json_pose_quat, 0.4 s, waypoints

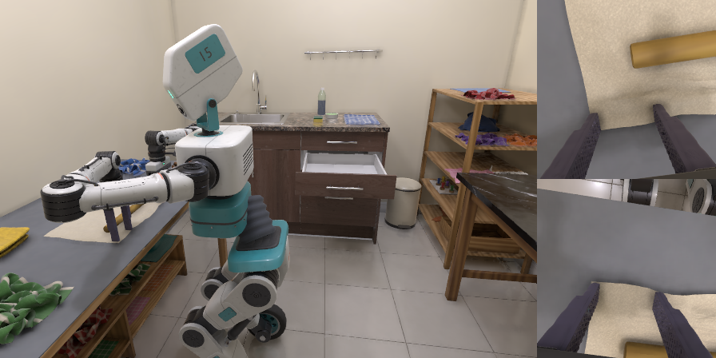R 350 -151 799, 0 0 -100, 3 100 0, 66. L 360 158 799, 0 0 -100, -3 -100 0, 66. Base. Camera -286 1062 1351, 13 -93 -35, -99 -13 -2
{"right": {"position": [0.350, -0.151, 0.799], "rotation": [0.001, 0.017, 1.000, 0.002], "gripper": 0.066}, "left": {"position": [0.360, 0.158, 0.799], "rotation": [0.001, -1.000, 0.017, 0.000], "gripper": 0.066}, "base": [0.000, 0.000, 0.000]}

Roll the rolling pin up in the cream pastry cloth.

{"right": {"position": [0.350, -0.151, 0.792]}, "left": {"position": [0.360, 0.158, 0.792]}, "base": [0.000, 0.000, 0.001]}
